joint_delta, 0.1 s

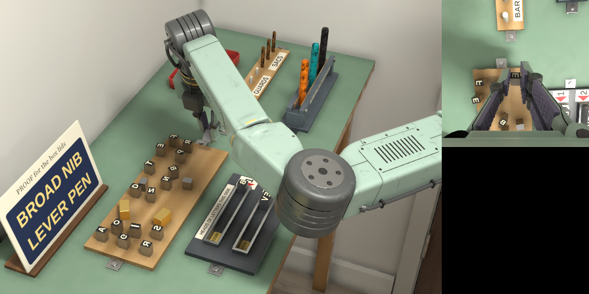R joints -33 92 79 104 72 89 49, 653 -223 872, -15 -26 -95, -85 52 0, 16. Torso joints 600. Base. Camera 753 870 1685, -9 -78 -62, -99 10 1

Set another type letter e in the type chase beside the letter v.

R474440477468448496574495
